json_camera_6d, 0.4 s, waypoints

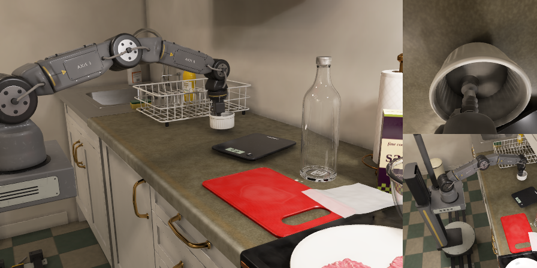R 65 -32 1414, 8 95 31, 99 -11 10, 0. Base. Camera 1289, -3 -96 -27
{"arm": {"position": [0.065, -0.032, 1.414], "rotation": [-0.128, -0.295, 0.947, 0.989, -0.111, 0.098], "gripper": 0.000}, "base": [0.000, 0.000, 0.000]}

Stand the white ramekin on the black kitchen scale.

{"arm": {"position": [0.064, -0.060, 1.406], "rotation": [-0.128, -0.295, 0.947, 0.989, -0.112, 0.098], "gripper": 0.000}, "base": [0.000, 0.000, 0.000]}
